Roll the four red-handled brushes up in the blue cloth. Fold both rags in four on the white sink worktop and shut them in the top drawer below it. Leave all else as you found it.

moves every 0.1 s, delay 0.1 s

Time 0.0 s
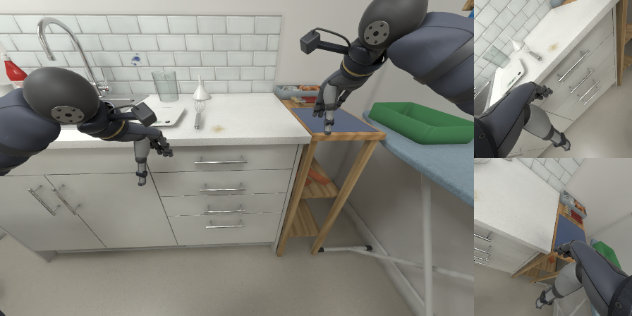C535 R556542353500600500517500598096t515488623i521606624m504606625r487607622l472604602e607530282 L449564333500600500483500402096t515512623i521394624m504394625r487393622l472396602e377553286 E510535

hold
R500499500 L500499500
R500495500e500496500 L500496500e500496500
R500491500e500491500 L500491500e500491500
R500486499e501486500 L500486499e500486500
R500483499e501482500 L500483499e500482500
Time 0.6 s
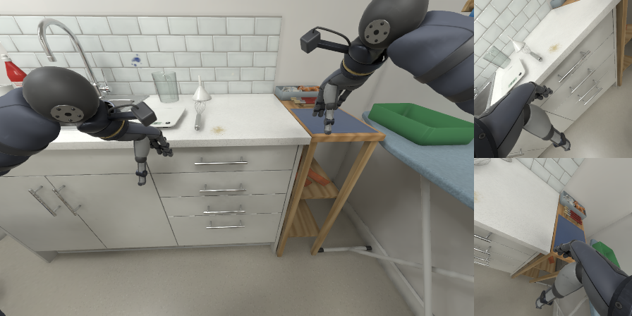C535 R556542353500600500517500598096t515488623i521606624m504606625r487607622l472604602e607529282 L449564333500600500483500402096t515512623i521394624m504394625r487393622l472396602e377552286 E510535

R500479500e500479500 L500479500e500478499
R500476500e499477500 L500476500e501477501
R500472500e498475500 L500472500e502476502
R500473500e498476500 L500473500e501477502
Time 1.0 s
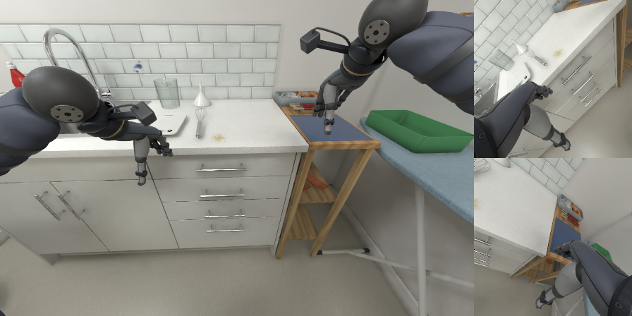C535 R556541353500600500518500598096t515488623i521606624m504606625r487607622l472604602e607530282 L449564333500600500483500402096t515512623i521394624m504394625r487393622l472396602e377553286 E510535

R500479500e500479500 L500478500e500479500
R500479500e500479500 L500480500e500479500
R500480500e501480500 L500480500e500479500
R500478499e500478500 L500478500e500478500
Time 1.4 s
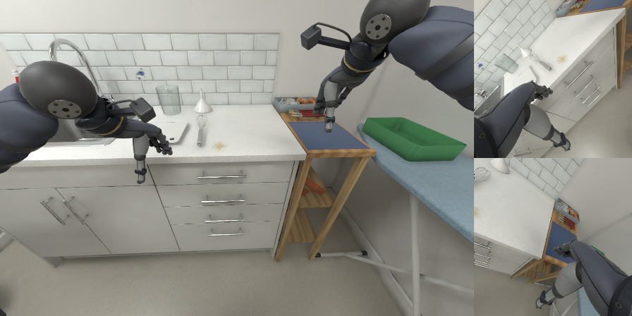C535 R556540353500600500517500598096t515488623i521606624m504606625r487607622l472604602e606529282 L449562333500600500483500402096t515512623i521394624m504394625r487393622l472396602e377552286 E510535

R500479500e500479500 L500479499e500478500
R500478500e500478500 L500478499e500479500
R500478500e500478500 L500478500e500478500
R500479500e500478500 L500479501e500478500
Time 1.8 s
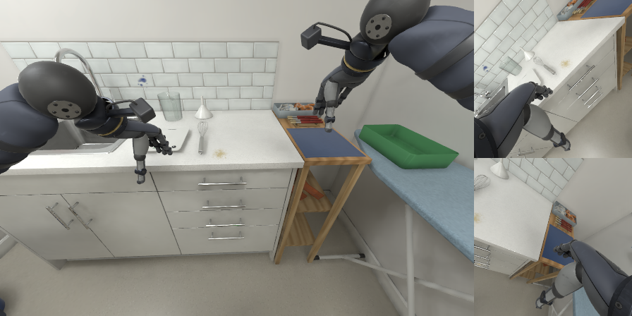C535 R556540353500600500517500598096t515488623i521606624m504606625r487607622l472604602e606528282 L449562333500600500483500402096t515512623i521394624m504394625r487393622l472396602e377551286 E510535

R500479500e500479500 L500478500e500478500
R500479500e500479500 L500479499e500479500
R500478499e500479500 L500479500e500479500
R500480499e501480500 L500480500e500479500
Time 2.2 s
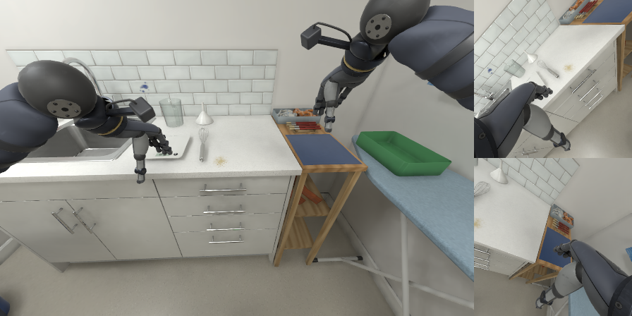C535 R556540353500600500517500598096t515488623i521606624m504606625r487607622l472604602e606529282 L449562333500600500483500402096t515512623i521394624m504394625r487393622l472396602e377552286 E510535

R500478500e500478500 L500477500e500478500
R500478500e500478500 L500477500e500478500
R500478500e500478500 L500478500e500478500
R500478500e500478500 L500479500e500478500
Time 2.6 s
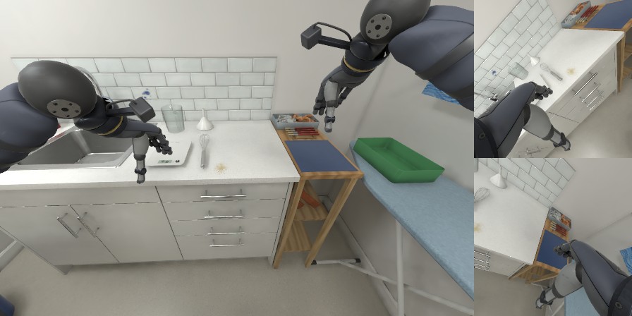C535 R556540353500600500517500598096t515488623i521606624m504606625r487607622l472604602e606529282 L449562333500600500483500402096t515512623i521394624m504394625r487393622l472396602e377552286 E510535

R500478500e500478500 L500479500e500478500
R500478500e500478500 L500478499e500478500
R500478500e500478500 L500478499e500478500
R500478499e500478500 L500478500e500478500
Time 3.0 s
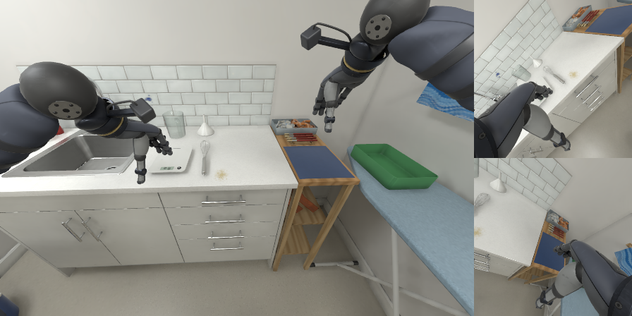C535 R556540353500600500517500598096t515488623i521606624m504606625r487607622l472604602e606529282 L449563333500600500483500402096t515512623i521394624m504394625r487393622l472396602e377553286 E510535

R500479499e501479500 L500479500e500478500
R500482500e502480499 L500482500e499479498
R501487500e502484499 L501486500e498482498
R501491500e501490500 L500491500e499489499
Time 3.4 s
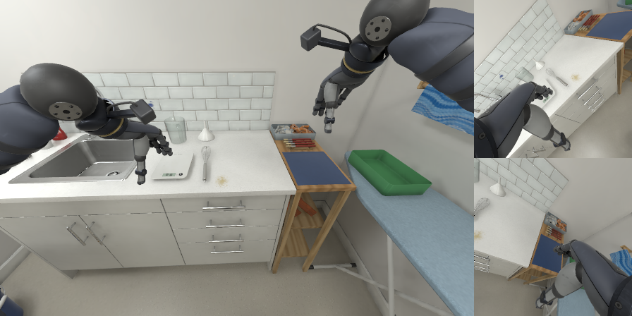C535 R556541353500600500517500598096t515488623i521606624m504606625r487607622l472604602e607530282 L449563333500600500483500402096t515512623i521394624m504394625r487393622l472396602e377553286 E510535

L500496500e500496500
hold
hold
hold
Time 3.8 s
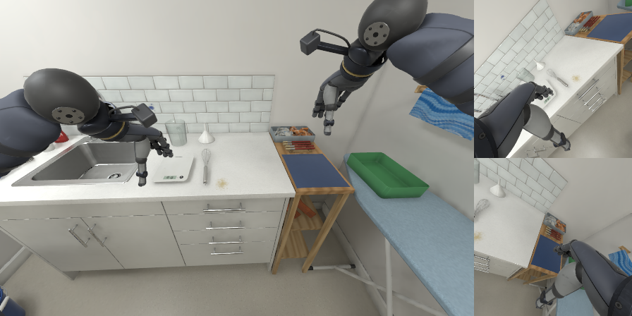C535 R556542353500600500517500598096t515488623i521606624m504606625r487607622l472604602e607530282 L449564333500600500483500402096t515512623i521394624m504394625r487393622l472396602e377553286 E510535

hold
E496500
E480501
L500499500 E451502
E417503
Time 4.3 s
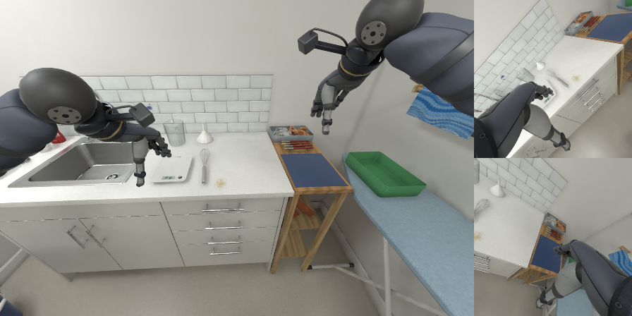C535 R554542354500600500515500599096t515488623i521606624m504606625r487607622l472604602e606530284 L447564332500600500485500401096t515512623i521394624m504394625r487393622l472396602e375553283 E509535

E386505
E365506
E355506
E357506
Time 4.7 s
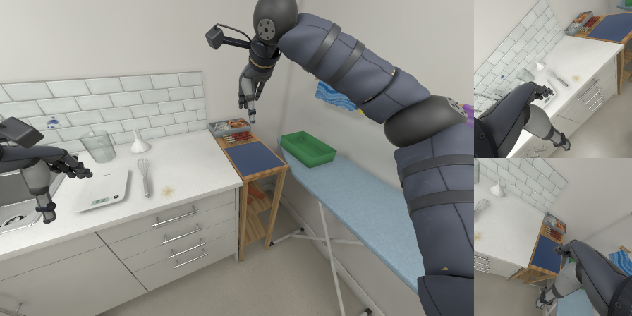C536 R497541365500600500474500596096t515488623i521606624m504606625r487607622l472604602e573530322 L408564301500600500527500404096t515512623i521394624m504394625r487393622l472396602e363553227 E485536

E373505
E399504
E435502
hold
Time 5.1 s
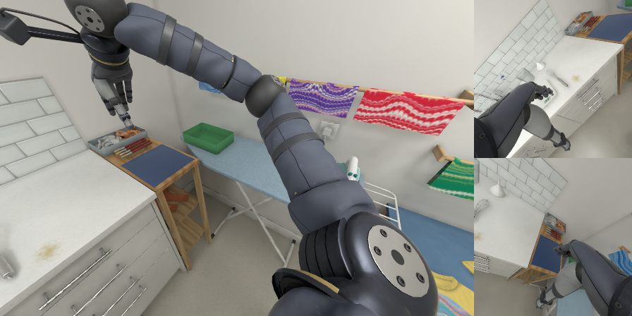C537 R424541341500600500426500567096t515488623i521606624m504606625r487607622l472604602e511529346 L383563240500600500574500433096t515512623i521394624m504394625r487393622l472396602e385552153 E452537

hold
hold
hold
hold
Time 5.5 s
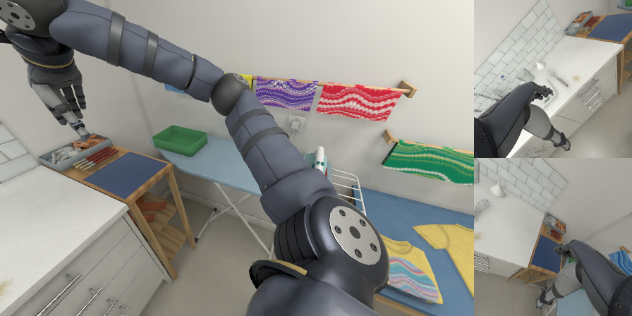C537 R411541331500600500419500558096t515488623i521606624m504606625r487607622l472604602e497529347 L382563226500600500581500442096t515512623i521394624m504394625r487393622l472396602e394552140 E446537

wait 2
B501500497
B504500489
R500500500 B508500479
R500500502 L500500502 B511500468
